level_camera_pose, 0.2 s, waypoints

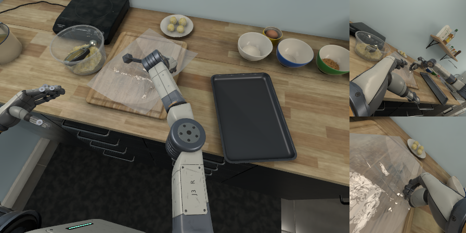R -49 612 483, 0 100 -1, 25 1 97, 0, tips 17 46 121, 23 54 124, 6 55 124, -10 42 56, -22 42 51. L -362 464 258, 98 19 -3, -5 11 -99, 96, tips 15 12 123, 21 -106 124, 4 -106 125, -13 -107 122, -28 -104 102. Camera 1556, 0 90 44, 100 0 0
R488653371500600499525501597000t500500500i500500500m500500500r500500500l500500500 L410616315598519497495511401096t500500500i500500500m500500500r500500500l500500500

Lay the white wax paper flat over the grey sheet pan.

R488644371500600498526501597000t501511496i498492497m499491496r500501499l501499501
